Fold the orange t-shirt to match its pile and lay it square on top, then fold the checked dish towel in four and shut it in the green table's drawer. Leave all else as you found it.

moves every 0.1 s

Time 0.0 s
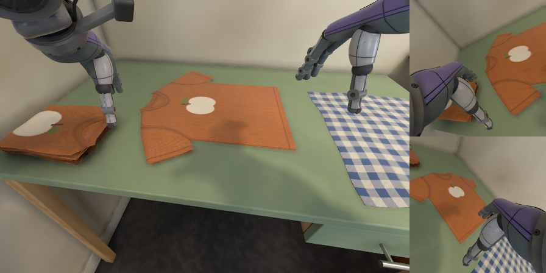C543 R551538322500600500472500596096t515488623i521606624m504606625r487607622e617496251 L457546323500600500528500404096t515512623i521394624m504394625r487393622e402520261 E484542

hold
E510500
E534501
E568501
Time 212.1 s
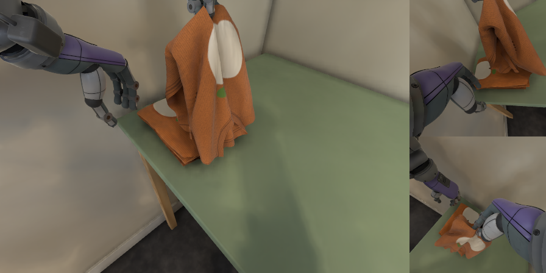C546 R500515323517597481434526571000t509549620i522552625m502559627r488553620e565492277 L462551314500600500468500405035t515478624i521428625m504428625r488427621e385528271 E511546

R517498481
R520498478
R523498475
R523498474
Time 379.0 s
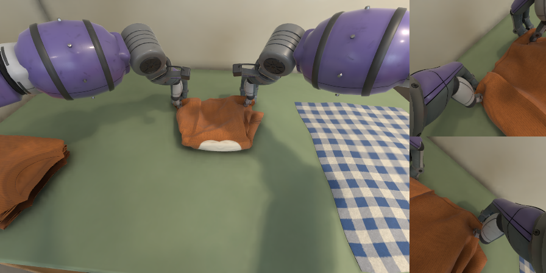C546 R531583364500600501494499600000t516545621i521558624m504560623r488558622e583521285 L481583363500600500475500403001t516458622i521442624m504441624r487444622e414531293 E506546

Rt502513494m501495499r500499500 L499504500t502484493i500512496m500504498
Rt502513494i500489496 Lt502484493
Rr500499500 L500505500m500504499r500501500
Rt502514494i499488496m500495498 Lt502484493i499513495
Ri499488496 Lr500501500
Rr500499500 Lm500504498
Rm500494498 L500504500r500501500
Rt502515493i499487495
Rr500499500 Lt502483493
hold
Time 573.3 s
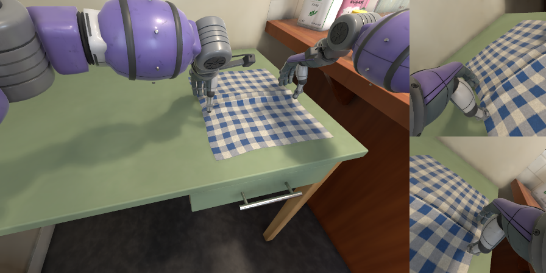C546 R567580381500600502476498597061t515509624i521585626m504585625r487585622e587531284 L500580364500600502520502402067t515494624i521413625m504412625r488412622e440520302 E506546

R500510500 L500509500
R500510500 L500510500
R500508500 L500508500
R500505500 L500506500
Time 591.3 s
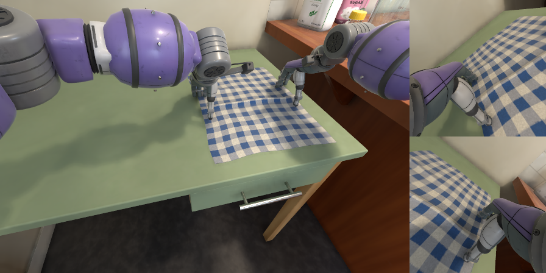C546 R567584381500600502476498597094t516493623i521601626m504604625r488604622e586533284 L500584365500600502520502402096t516507624i521397625m504395625r487395622e440523302 E506546

Ri500504499 Lt499498500
Lt499499500
hold
Rt501502501 Lt500499500
L500504500
Rm501499500
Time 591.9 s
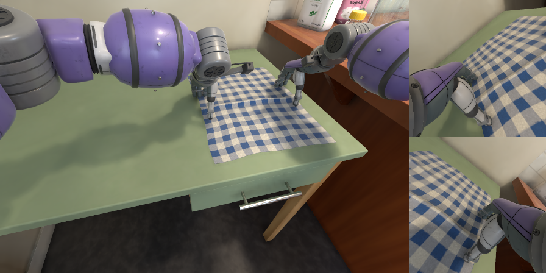C546 R567584381500600502476498597096t515493623i521604625m504604625r488604622e586533284 L500584365500600502520502402096t515507623i521396625m504395625r487395622e440523302 E506546

Rt501501500 Lm499503500
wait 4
Rm501500501
Rt501501500 Lt500498500
Lm501502501
Lt500499500
hold
hold
Lm500501500
hold
hold
hold
Rm500501500
hold
Lm501501501
hold
Lm501500501
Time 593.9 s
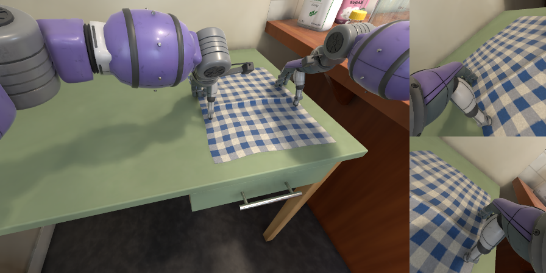C546 R567584381500600502476498597096t516493623i521604625m504604625r488604622e586533284 L500584364500600502521502402096t516507623i521396625m504396625r487395622e440523302 E506546

Rt501501500
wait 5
Lm500500501
Lm499500500
hold
Rt502501501
hold
Lt501499500m501500500
hold
hold
hold
Rm500500499
hold
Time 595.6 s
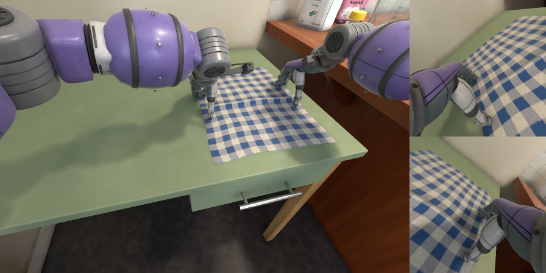C546 R567584381500600502476498597096t516493623i521604625m504604625r488604622e586533284 L500584364500600502520502402096t516507623i521396625m504396625r487395622e440523302 E506546

Lm500499500
hold
R501504500500500501500m500500501
Rt501502501i500498501m500497501r500499500 Lt500497502i500503501m500503501r500503500
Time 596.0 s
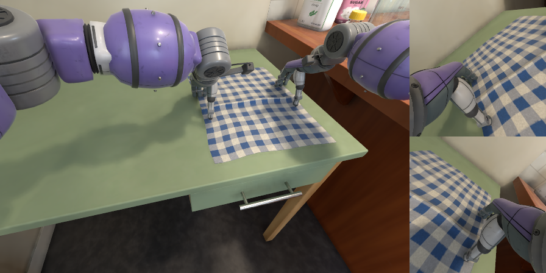C546 R567584381500600502476498597096t516493623i521604625m504605625r488604622e586533284 L500584364500600502520502402096t516507623i521396625m504395625r487395622e440523302 E506546

R500505500 Lt500496502i500502501r500502500
R500505500m500496501
Rt501502500 Lt500497500
Lt500498500m500503501
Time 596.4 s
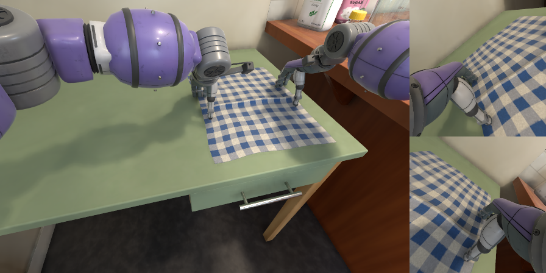C546 R567584381499600502476498597094t516493624i521602625m504603625r488603622e586533284 L500584364500600502520502402094t516506624i521399626m504396625r487397622e440523302 E506546

hold
Rm500497501 Lm500504500
hold
Lm500504500
Rm500497500
Rt501501500
Rm500497500
hold
Lm500502501
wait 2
Lt501499500
Lm500501500
Rm501498501
Lt501499500
hold
Rm500499501
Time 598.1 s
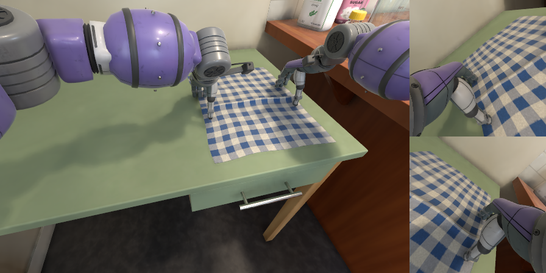C546 R567584381499600502476498597093t516494623i521602625m504602625r488603622e586533284 L500584364500600502520502402092t516506623i521399626m504398625r487397622e440523302 E506546

Lm500501501
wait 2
Rm500499500
hold
Lt501499500
hold
Rm500499500
Rm500499500 Lt501499501
Rm500500501
Rm500500501 Lm499500500
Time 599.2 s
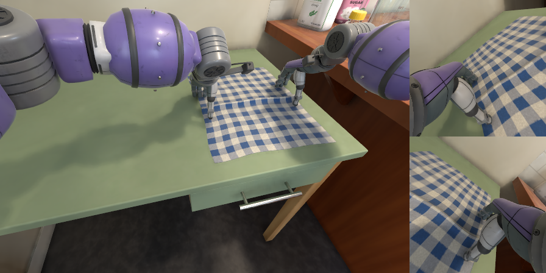C546 R567584381499600502476498597093t516494623i521602625m504602626r488603622e586533284 L500584365500600502520502402092t516505624i521399626m504398626r487397622e440523302 E506546

Lt501499500
hold
R500505500m500501500
Lm500499500
Lt502500500
Rt501502501
hold
Rm500500499
Rt501501500
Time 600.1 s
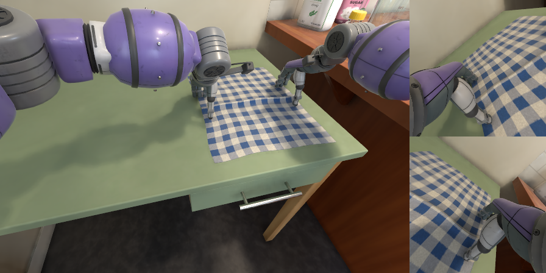C546 R567584381499600502476498597092t516495624i521602625m504602625r488603622e586533284 L500584364500600502520502402092t516505624i521399626m504398625r487397622e440523302 E506546

hold
Lm501500500
Rm500500501
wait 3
Rt502501500
hold
Rt501502501i500498500m501498500r500497500 Lt501498501i500501499m500503500r500502500
Rm501497500 Li500501499
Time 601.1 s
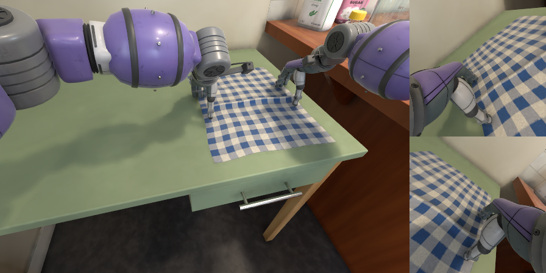C546 R567584381499600502476498597092t516495624i521601626m504602625r488602622e586533284 L500584364500600502520502402092t517505624i521400626m504398625r487398622e440523302 E506546

Rt501505502i500497500m500495501r500496500 Lt500497501i500499499m500504500
Rm500495501 Lt499499501i500500499r500503500
Rm500495501 Li500499499
Rt499505501i500499500m500499500r500497500
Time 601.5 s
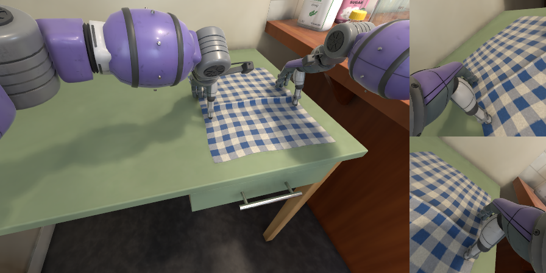C546 R567583381499600502476498597088t516495625i521598626m504599626r488599622e586533284 L500583365500600502521502402088t516505625i521403627m504401625r487401622e440523302 E506546

Rt499509501i500497501m500499500r500496500 L500504500t499500500
R501505500t499512501i500495501m500498500
Lt499499500i500495498m500502500r500503500
Lt499490502i500499500m500504501
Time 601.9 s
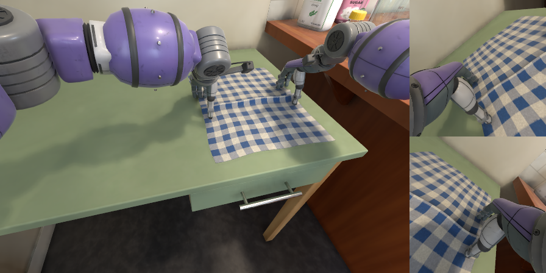C546 R567583381499600501476499597081t515500625i521594626m504598625r488595622e586533284 L500583365500600502521502402087t516505625i521403627m504402625r487402622e440523302 E506546

Rt500505500r499498500 Lt499481502i500504501m500506501
R501505501t500503500i500501500 Lt500478501i500507501m500506500
Rt500504500i500500499m500498500 Lt500480501m500505500
Rt500505501i500499500r500499500 Lt501483499i500506500m500505499r500502500
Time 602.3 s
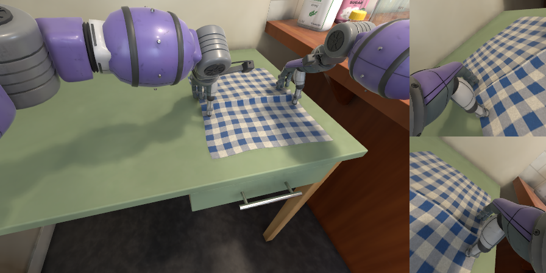C546 R567583381499600501476499597079t515501625i521594626m504597625r487593622e586533284 L501583364500600501520501402067t514491626i520409628m504409625r487404622e440523302 E506546

Rt500508501i500497500m500497500r500498500 L499505502t501486499i500505500m500505500r500504500
Rt500515500i500493500m500495500 L499504502t502488498i500505500r500504500
Rt501520499i500491500m500494500 Li500505499m500505500r500506500
R500505501t501522499i500491500m500494500r500498500 Lt501493497i500508497m500510499r500510500
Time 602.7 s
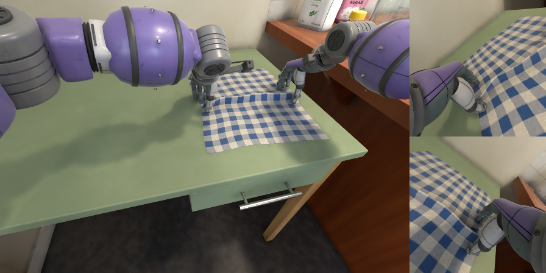C546 R567583381500600501476499597065t515509625i521586626m504592625r487591622e586533284 L500583365500600501520501402049t515478625i520414627m504415625r487410622e440523302 E506546

R500505501t501518498i500492499m500492499r500494500 Lt500498498i500506498r500511500
Rt501510498i500493499m500491499r500490500 Lt500504500i500501499m500502500r500505500
Ri500494499m500490500r500487500 Lt500514501i500494500m500493500r500496500
Rt500501500r500489500 L500502500t500519501i501491500m499489501r500491500
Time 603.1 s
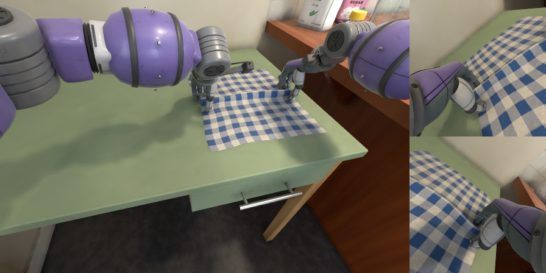C546 R567584381499600501476499597040t515525623i520577625m504582625r487581622e586533284 L500583365500600502520502402045t515479624i520418625m504419625r487417622e440523302 E506546

Rt500499501m500495500r500492500 Lt500519501m500491501
Rt500498501r500495500 Lt500516500i500496500m500495500
Rm500498500 L500503500t500511500
R501505500m500498500r500498500 Lt500507499m500498500
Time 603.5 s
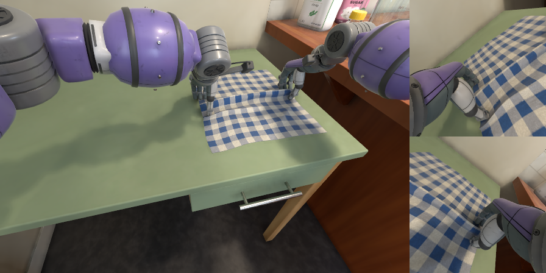C546 R567583381499600502476498597036t515525623i520575625m504577625r487572622e586533284 L500583364500600502520502402073t515498624i521410625m504411625r487410622e440523302 E506546

Rt500497500 L500503500t500499500i500502500m500501500r500502500
Rt500493501i501503501m500502501r500503500 Lt500490501i500504500m500503500r500506500
Rt499486502i501508501m500508501r500511500 L500504500t501480500i500509500m500505500
Rt499482501i500511500m500511500r500513500 Lt501473499i500512500m500507500
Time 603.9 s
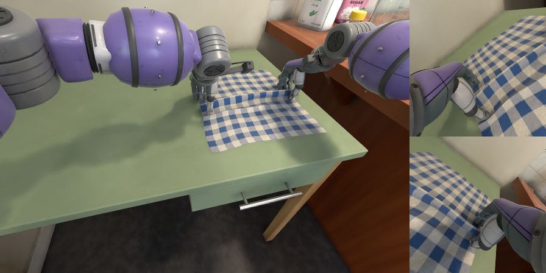C546 R567583381499600502476498597038t515523623i521577626m504577625r487574622e586533284 L500583364500600502520502402069t514497624i521413625m504412625r487414622e440523302 E506546

Rt500483501i500509500m500510500r500512500 Li500510499m500507499r500504500
Rt500485500m500505500 Lt501487498i500508499m500508499r500509500
Rt501488499i500502500 L500503501t501496499i500506499m500509500r500512500
R501505500t501490499 L500503501t501500500i500504500r500510500
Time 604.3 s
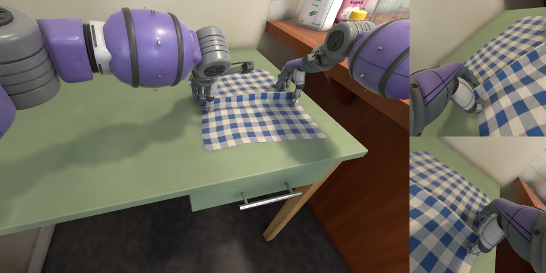C546 R567583381499600501476498597067t514506624i521587626m504588625r487588622e586533284 L500584364500600501520501402034t515474623i521427624m504423624r487424622e440523302 E506546

Rt501499500i500499500m500498500r500499500 Lt500502501
Rt500506501r500495500 Lt500506501i500497501m500499501r500499500
Rt501517500i500494500m500496500 Lt500512501i500490501m500492501r500490500
R501505500t501526498i500490499m500494499 Lt500517501i500487500m500489500r500487500
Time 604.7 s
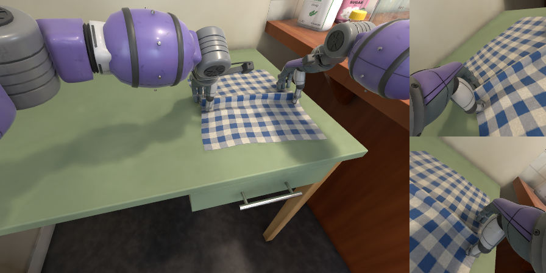C546 R567583381499600501476498597065t515506624i521585626m504586625r487584622e586533284 L500583365500600502520502402038t515478623i521425625m504424625r487425622e440523302 E506546

Rt501526497i500489499m500493499r500498500 Lt500515501i500488500m500489500r500488500
Rt501517498i500491499m500492499r500493500 Lt500513500m500492500
Rt500506500i500494500m500492500r500490500 L500504500t501511500i500498500m500497500
Rt500498501m500494500r500490499 Lt501509500m499500500
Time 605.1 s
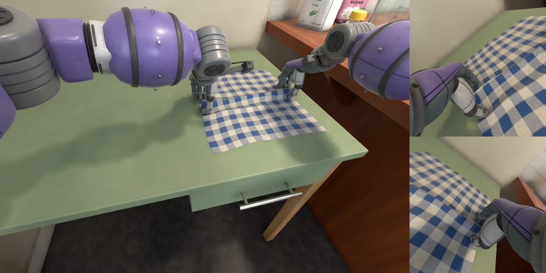C546 R567584381499600502476498597030t516530622i521574625m504577624r487577622e586533284 L500583365500600502520502402064t514492624i521414625m504413625r487414622e440523302 E506546

Rm500496501 Lt501501500i500503500m500503500r500502500
Rt499493501i500502500m500501500r501500500 Lt501493500m500501500r500505500
Rt499486502i500507501m500506501r500508501 Lt501484500i500506500m500503500
Rt499482502i500511501m500509501r500512500 Lt501476498i500510500m500505500
